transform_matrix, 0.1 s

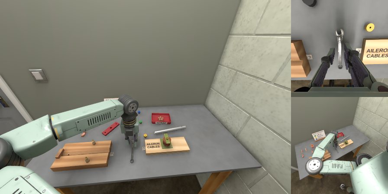R 612 75 48, 0 0 -100, 5 -100 0, 25. Base. Camera 246 0 548, 86 0 -51, 0 -100 0
matrix: 0.999 0.054 -0.004 0.612 0.054 -0.999 -0.001 0.075 -0.004 0.001 -1.000 0.048; gripper: 0.025
base: 0.000 0.000 0.000

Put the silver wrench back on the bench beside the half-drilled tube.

matrix: 0.998 0.063 -0.004 0.613 0.063 -0.998 -0.001 0.074 -0.004 0.001 -1.000 0.040
